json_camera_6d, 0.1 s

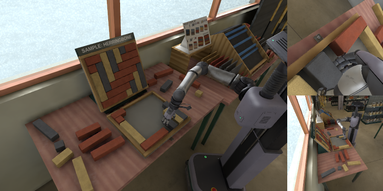R 176 170 1129, 16 59 79, -72 61 -32, 55, tips 13 6 104, 18 73 105, 3 73 106, -11 73 102. Base. Camera 1720, 6 -75 -66
{"arm": {"position": [0.176, 0.170, 1.129], "rotation": [0.674, 0.519, -0.525, -0.722, 0.614, -0.320], "gripper": 0.055, "thumb": [0.013, 0.006, 0.104], "index": [0.018, 0.073, 0.105], "middle": [0.003, 0.073, 0.106], "ring": [-0.011, 0.073, 0.102]}, "base": [0.000, 0.000, 0.000]}

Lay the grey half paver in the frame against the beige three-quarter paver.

{"arm": {"position": [0.185, 0.164, 1.136], "rotation": [0.672, 0.522, -0.525, -0.722, 0.618, -0.311], "gripper": 0.054, "thumb": [0.012, 0.006, 0.104], "index": [0.018, 0.073, 0.105], "middle": [0.003, 0.073, 0.105], "ring": [-0.011, 0.073, 0.102]}, "base": [0.000, 0.000, 0.000]}
